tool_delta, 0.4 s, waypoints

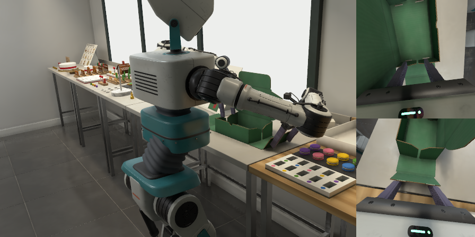R 410 552 1334, -29 85 44, 83 -1 55, 89. L 222 500 1622, 7 99 -8, -83 1 -55, 59. Base. Camera 582, -2 30 95, 100 6 0

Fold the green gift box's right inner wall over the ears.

R559500486501500500500 L499502509498500500501 B500500500
